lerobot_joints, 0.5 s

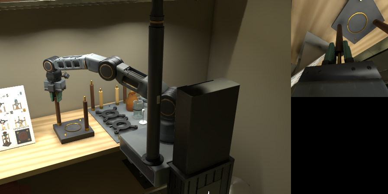R joints -35 63 38 0 79 78, 579 361 194, 0 0 -100, -69 -73 0, 21. Torso joints 588. Base. Camera -929 735 880, 78 -47 -41, -51 -86 2
{"j1.pos": -34.7, "j2.pos": 62.9, "j3.pos": 38.4, "j4.pos": 0.2, "j5.pos": 78.7, "j6.pos": 78.0, "grip.pos": 23, "t1.pos": 587.9, "forward.pos": 0.0, "left.pos": 0.0, "turn_left.pos": 0.0}

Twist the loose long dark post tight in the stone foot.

{"j1.pos": -34.7, "j2.pos": 63.4, "j3.pos": 37.5, "j4.pos": 0.0, "j5.pos": 79.4, "j6.pos": 145.4, "grip.pos": 16, "t1.pos": 587.9, "forward.pos": 0.0, "left.pos": 0.0, "turn_left.pos": 0.0}
